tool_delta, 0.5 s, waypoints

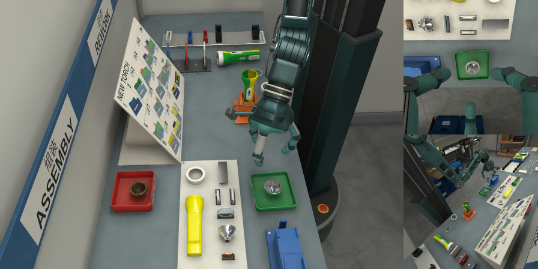R 136 686 613, -1 100 0, 50 1 87, 70, tips 0 -43 153, 37 22 152, -37 22 152. Base. Camera 878, -2 72 70, 100 3 0

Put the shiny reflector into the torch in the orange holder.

R473518601499499493501t500500500i500500500m500500500 B500500500
